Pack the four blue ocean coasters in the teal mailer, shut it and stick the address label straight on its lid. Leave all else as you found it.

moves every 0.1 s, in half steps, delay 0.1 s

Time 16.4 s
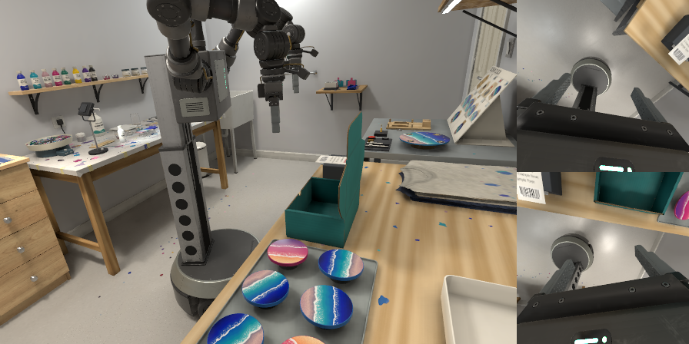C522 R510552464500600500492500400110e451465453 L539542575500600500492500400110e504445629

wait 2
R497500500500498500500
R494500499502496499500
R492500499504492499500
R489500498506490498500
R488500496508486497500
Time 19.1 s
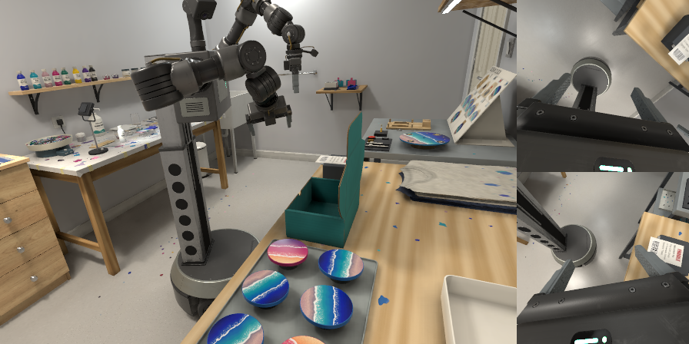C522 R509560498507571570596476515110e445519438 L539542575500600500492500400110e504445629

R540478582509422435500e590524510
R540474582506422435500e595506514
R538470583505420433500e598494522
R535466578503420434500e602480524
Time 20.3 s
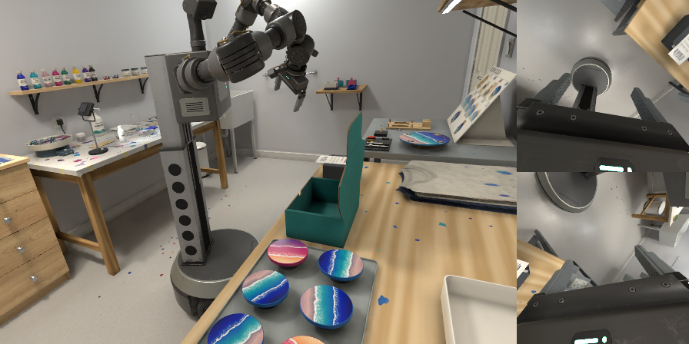C522 R525542537480580557438445555110e493496457 L539542575500600500492500400110e504445629

R508466519483436458500e525404553
R506466513482438464500e513404554
R506466505481442467500e505406555
R507464500479446471500e497408556
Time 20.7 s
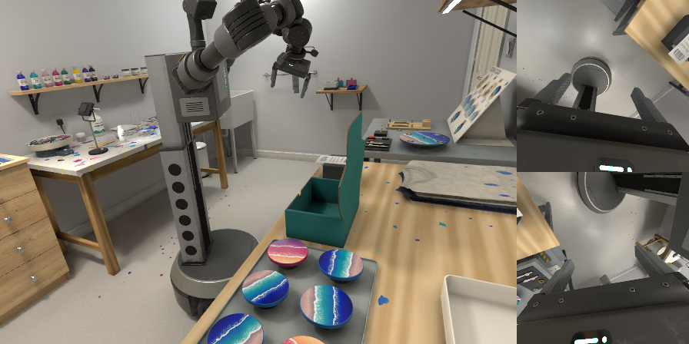C522 R527535540482590539408471526110e496477468 L539542575500600500492500400110e503446629

R508464497479450473500e491414553
R507466493480454478500e487420551
R506466491481460479500e482428547
R506468488480464482500e477434543
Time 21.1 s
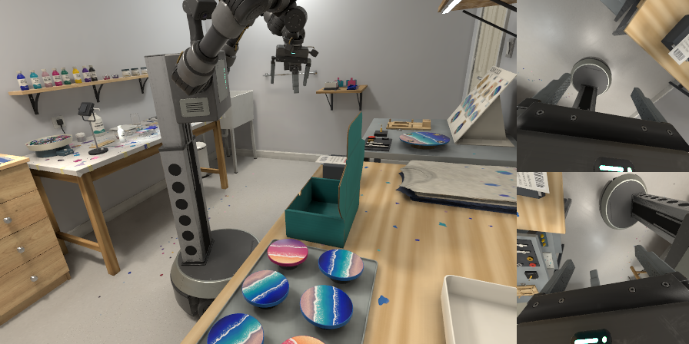C522 R528528540489597522401489496110e494461478 L539542575500600500492500400110e504445629

R504470488482468485500e477442540
R504472488484472487500e478448538
R502474489485476489500e477456533
R502478489487480492500e479462529
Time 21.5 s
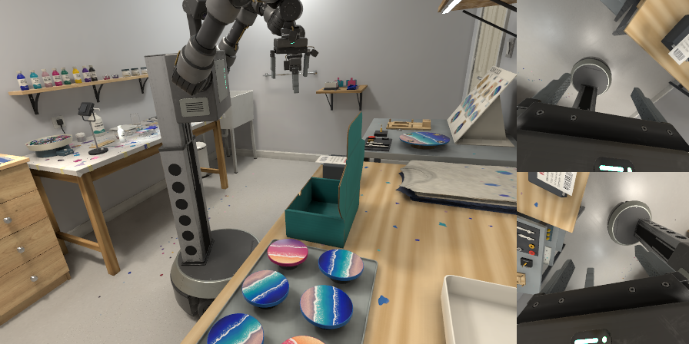C522 R529523537496600509403498476110e489451485 L539542575500600500492500400110e504445629

R500480490488484494500e481470525
R501484492492488496500e487478519
R501490494493492497500
R500492497496496498500
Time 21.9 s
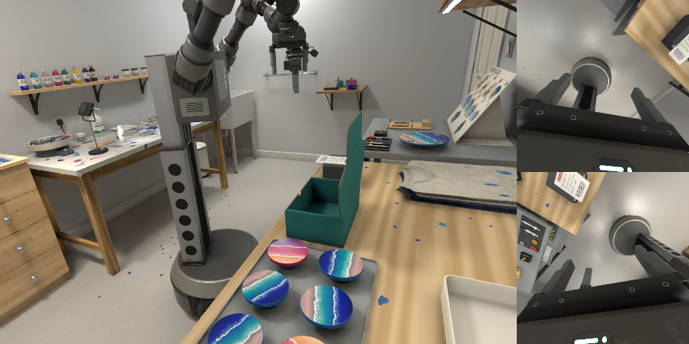C522 R529519535499600501406500466110e486446489 L539542575500600500492500400110e504445629

hold
hold
hold
L499500513500494500500
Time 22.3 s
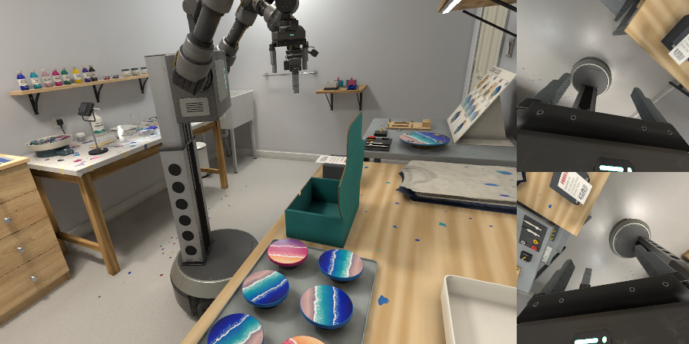C522 R529518535500600500406500465110e486446489 L539542575500600500492500400110e504445629

L501502529500488500500
L503504557500474500500
L505508580500462500500
L505510601500454500500e526490589
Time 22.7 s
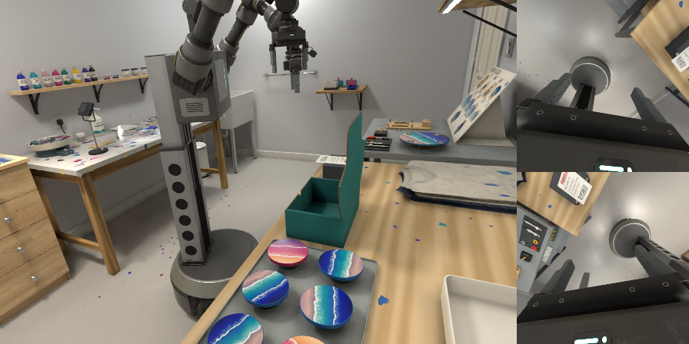C522 R529518535500600500406500465110e486446489 L539543584500600500507500400110e505444637

L505510611500450500500e531496603
L505510616500446500500e533504614
L504512617500444500500e530510616
R500500500 L503512615500446500500e527518615
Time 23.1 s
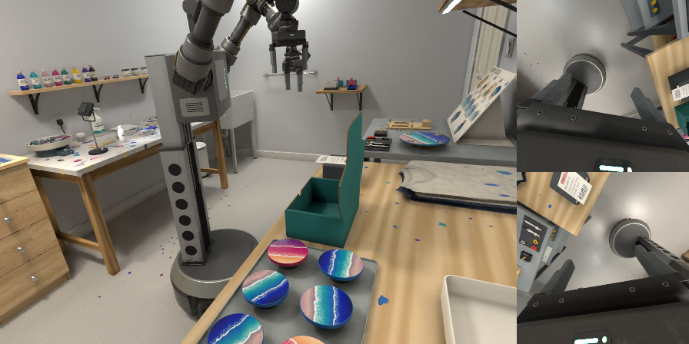C522 R529518535500600500406500465110e486446489 L540545606500600500542499409110e511444658

L504510614501446502500e520522616
L505510616501446502500e517528618
L505512616501446502500e510532615
L504512610502450499500e502532608
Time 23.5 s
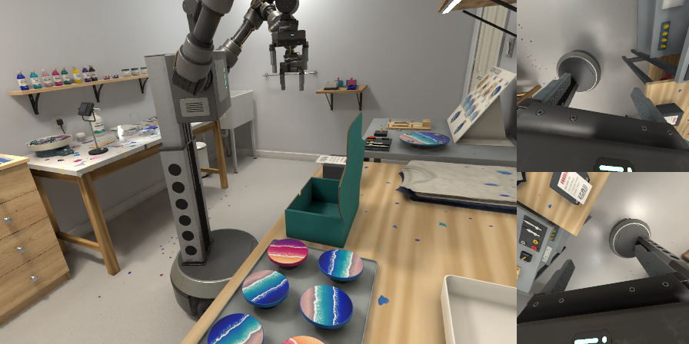C522 R530518535500600500406500465110e486446489 L540547629500600499571500430110e514449681

L504510597502456499500e499534596
L502506572502466499500e498528570
L500504546501478502500e495516542
hold
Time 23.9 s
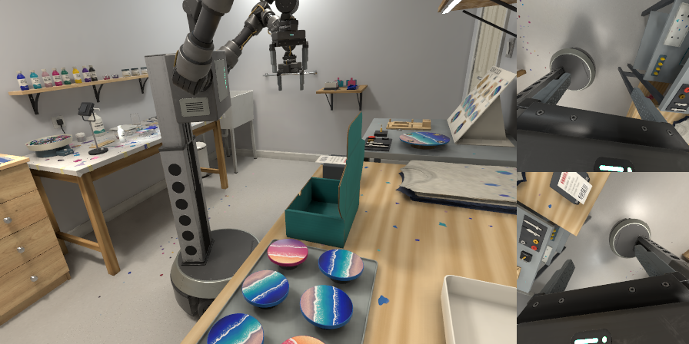C522 R529518535500600500406500465110e486446489 L541548644500600499586500449110e514454696

L502500506
L500498500502500499500
hold
hold
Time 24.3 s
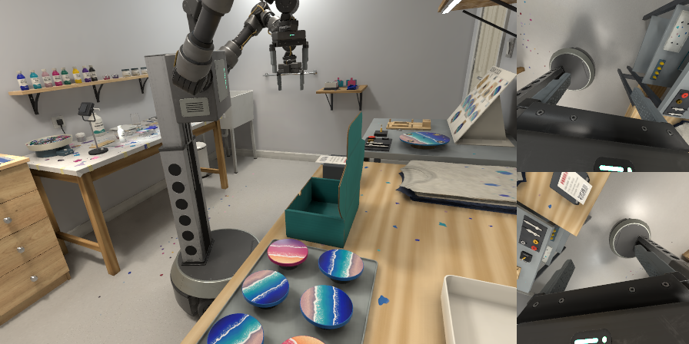C522 R530518535500600500406500465110e486446489 L541548645500600500587500450110e513454696

hold
B500500498
B500500490
B501500479
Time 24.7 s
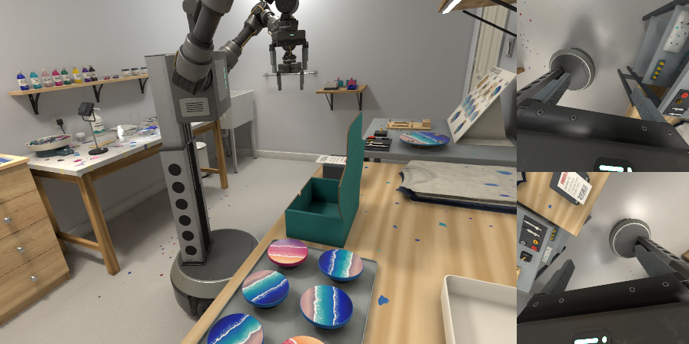C522 R529518534500600500406500466110e485446488 L541548644500600500586500449110e514454696

L500500497 B501500468
R499500496 L501500494 B501500458
B501500449
R498500497 B502500441
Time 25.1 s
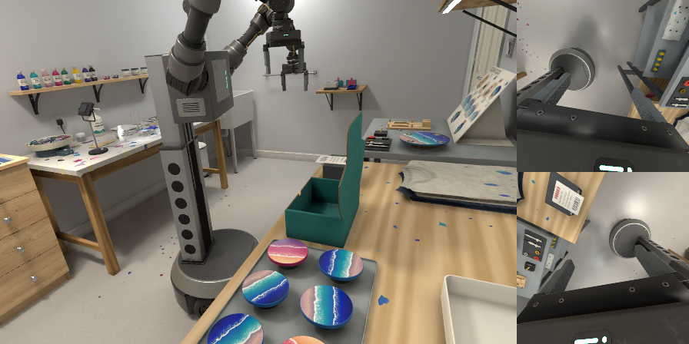C522 R523518525500600500403500476110e476446484 L546549632500600500581500441110e522454688

B502500433
L499500498 B502500427
B502500423
R496500498 B502500420
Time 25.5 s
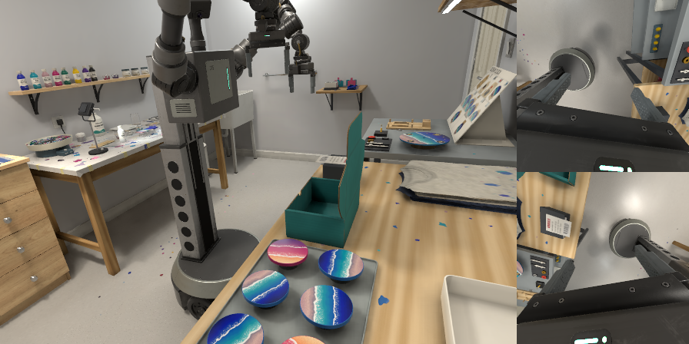C522 R504518504500600500400500498110e447446475 L551549604500600500565500424110e542454662

B502500418
B502500418
B502500420
B502500424
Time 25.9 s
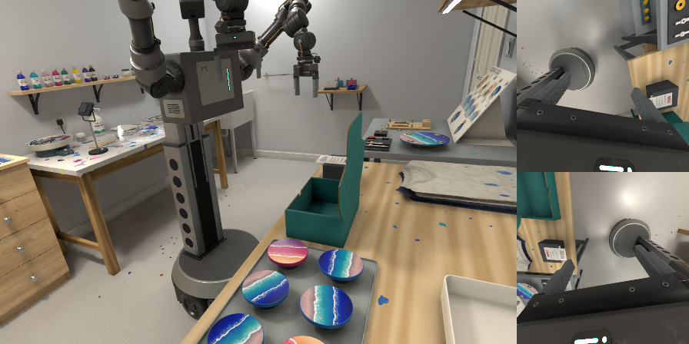C522 R480519488500600500403500522110e418446474 L549548574500600500545500411110e554454632

B502500428
B502500433
R501500502 B501500442
B501500450
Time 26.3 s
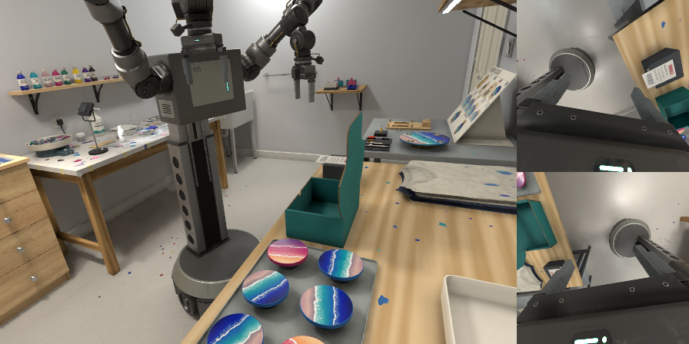C522 R457519480500600500409500541110e394446478 L542548550500600500527500404110e559454606

B501500460
L502500503 B501500469
B501500479
R503498500 B501500490
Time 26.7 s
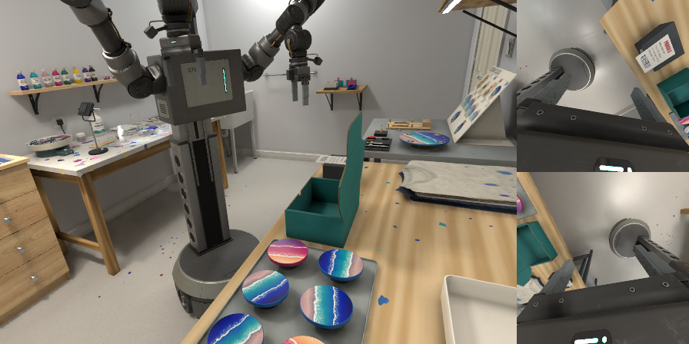C522 R446519478500600500413500550110e383446481 L538548539500600500517500402110e560454593

R504498502 L502500503 B504500499
B513500504
L503500500 B525500507
B536500509
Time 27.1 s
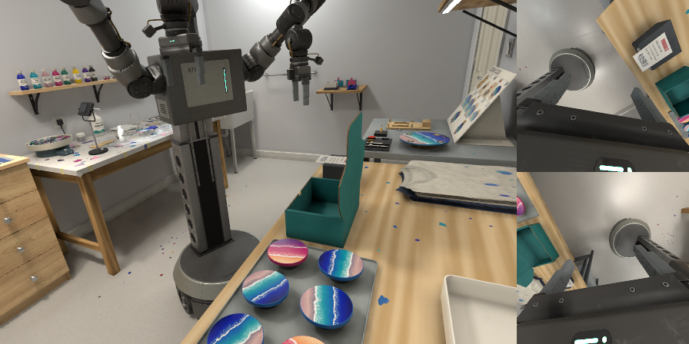C522 R449518475500600499413501549110e387446477 L541548537501600500518499402110e563454590

R506506488 B545500511
B553500512
B561501514
B565501516
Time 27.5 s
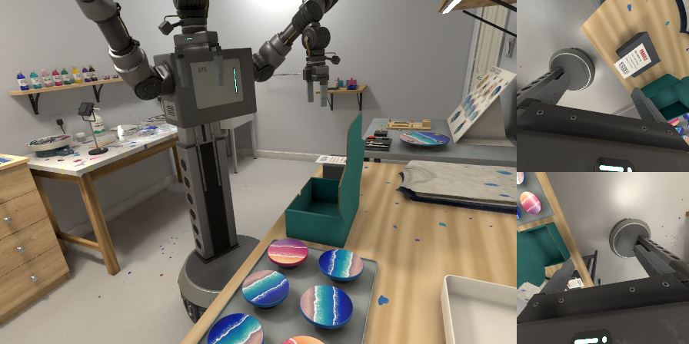C522 R467518457500600500411500546110e404446458 L556548522500600500521500402110e576454577

B568501516
B567501514
B566501515
B562501514
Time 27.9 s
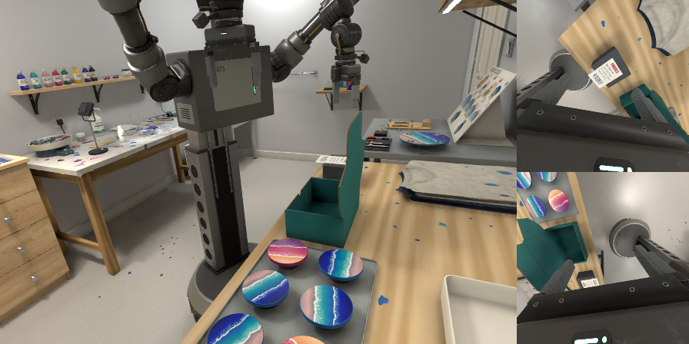C522 R491519435500600500409500542110e427446434 L577549504500600500526500403110e594454560

B557501513
B550500511
B541500509
B531500508
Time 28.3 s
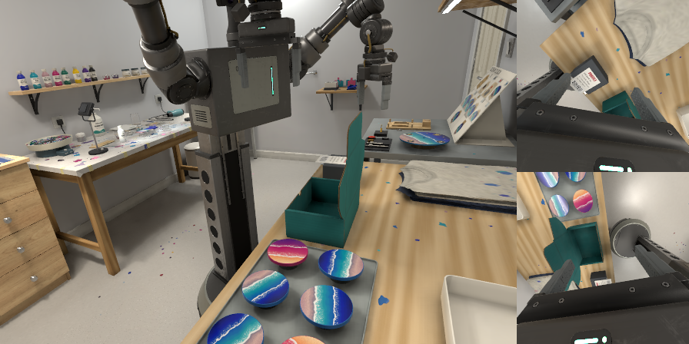C522 R509519419500600500408500539110e445446416 L593549491500600500529500404110e608454548

B521500506
hold
hold
hold
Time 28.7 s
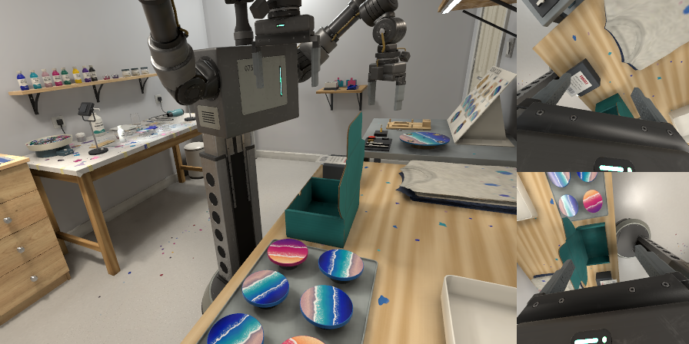C522 R514519416500600500408500538110e450446412 L597549489500600500530500405110e611454546

hold
hold
hold
R504510492e500498503
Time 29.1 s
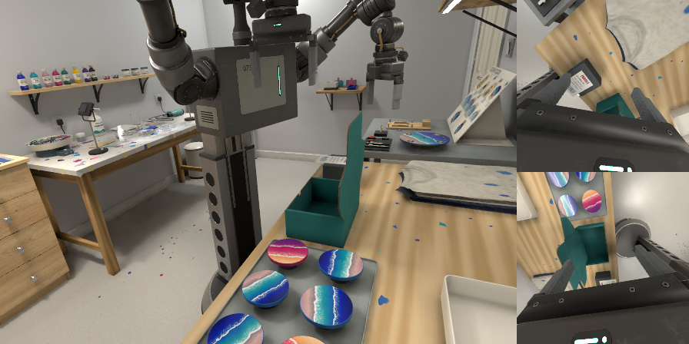C522 R514519416500600500408500538110e450446412 L596549489500600500530500405110e611454546

R504522485e502498503
R507544468500502500500e509510489
R512562450
R513578432500504500500
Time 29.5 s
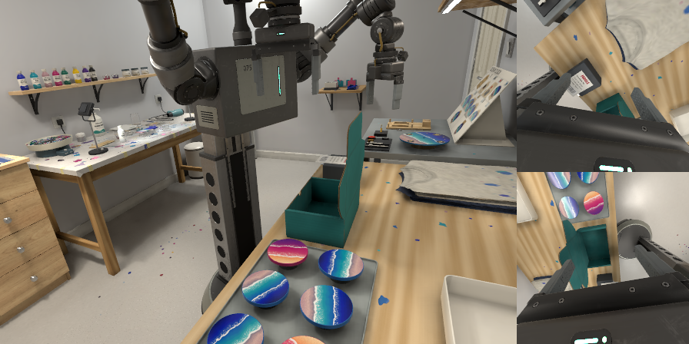C522 R515526411500600500408500539110e452448410 L596548489500600500530500405110e611454546

R513586420
R510586417500504500500
R510586420
R512586423499504498500
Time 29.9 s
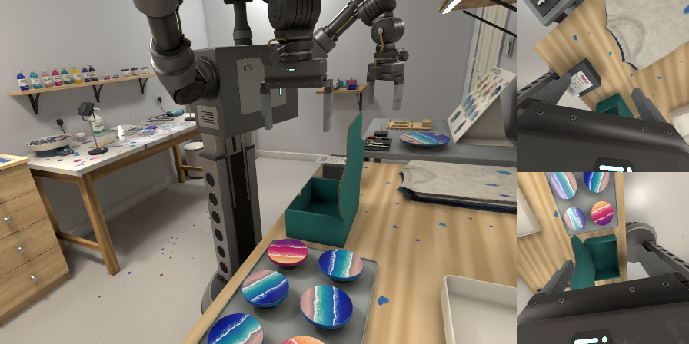C522 R518542395499600501409499541110e457458401 L596548489500600500530500405110e611454546

R517590427
R525596434
R529600441500502500500e544576465
R534600452
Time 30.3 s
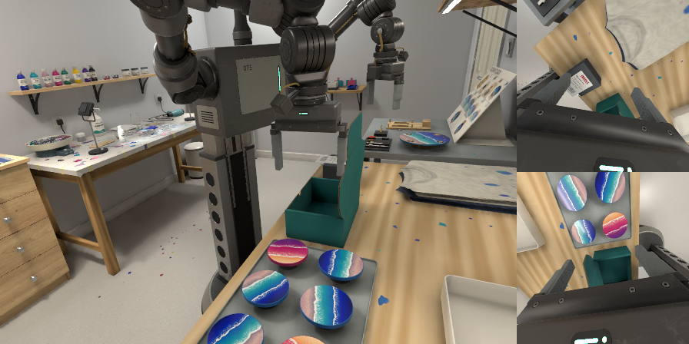C522 R522561382500600501409499543110e464471395 L596548489500600500530500405110e611454546

R539602458499504498500e551586472
R544604465e553588478
R543606470e555588484
R536602478
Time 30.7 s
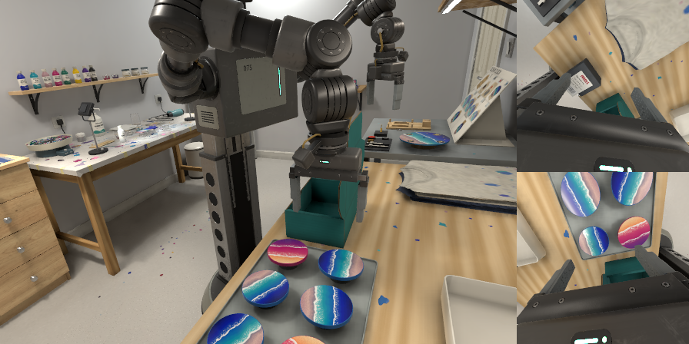C522 R530581375500600501410499544110e475487390 L596548489500600500530500405110e611454546

R526594484
R514572492
R506548498
R503522500
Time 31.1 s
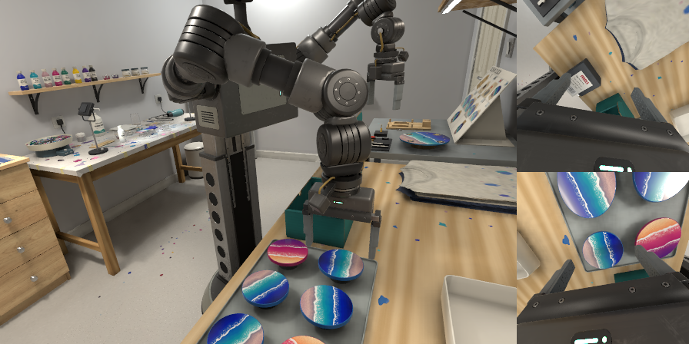C522 R533596373500600500410500544110e480498389 L596548489500600500530500405110e611454546

R501506502500502500500
hold
hold
R500500500
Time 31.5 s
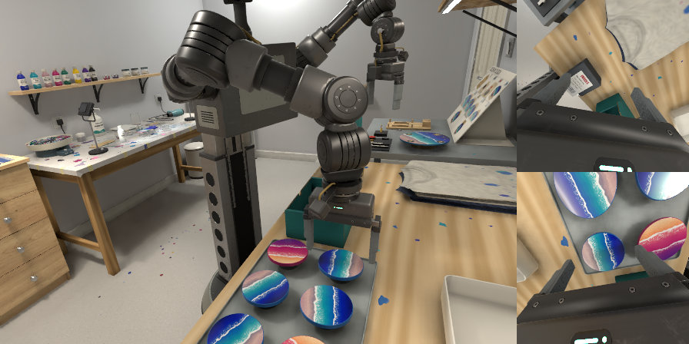C522 R533597373500600500411500545110e480499389 L596548489500600500530500405110e611454546

R500506503
R502514506
R504524509
R507534510
R505536507497500500500
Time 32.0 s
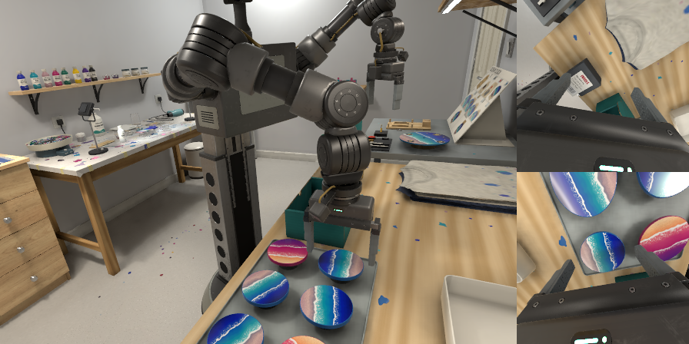C522 R534600374500600501411500545110e482501389 L596548489500600500530500405110e611454546

R501534504
R500522503
hold
R500502500
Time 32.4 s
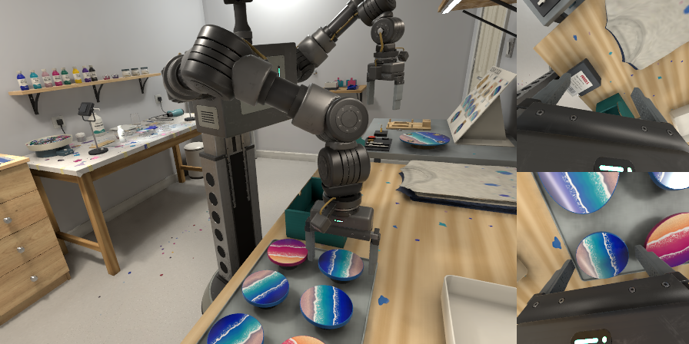C522 R534606375500600499411500545110e482504389 L596548489500600500530500405110e611454546

hold
R500500500500500500473
hold
hold
hold
